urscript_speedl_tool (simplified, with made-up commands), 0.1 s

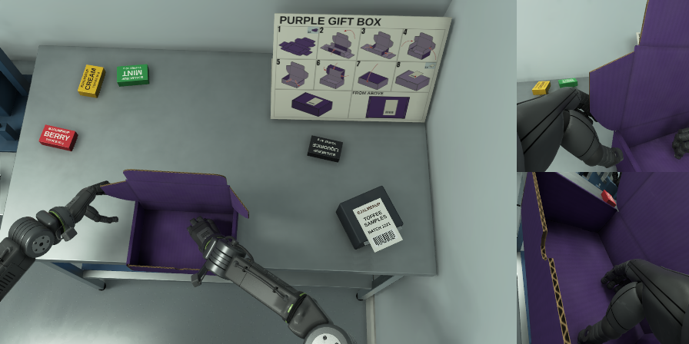R -131 1296 288, -1 100 2, -58 -2 81, 70, tips 13 -3 104, 18 80 105, 4 80 105, -10 81 102, -23 80 90. L -327 1188 352, 71 70 3, -6 10 -99, 49, tips 13 -8 104, 17 -70 105, 3 -70 105, -11 -71 102, -23 -72 92. Base. Camera 2160, 0 94 34, 100 -1 0

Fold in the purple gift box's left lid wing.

right: speedl(in_tool([0.000, 0.000, 0.000, 0.00, 0.00, 0.00]), a=5)
right: rq_move(39)
right: set_thumb([0.000, 0.000, 0.000])
right: set_index([0.000, 0.000, 0.000])
right: set_middle([0.001, 0.010, 0.000])
right: set_ring([0.000, 0.000, 0.000])
right: set_little([0.000, 0.000, 0.000])
left: speedl(in_tool([0.009, 0.055, 0.013, 0.00, 0.00, 0.00]), a=5)
left: rq_move(100)
left: set_thumb([0.000, 0.000, 0.000])
left: set_index([0.000, 0.000, 0.000])
left: set_middle([0.000, 0.000, 0.000])
left: set_ring([0.000, 0.000, 0.000])
left: set_little([0.000, 0.000, 0.000])
set_base([0.000, 0.000, 0.00])
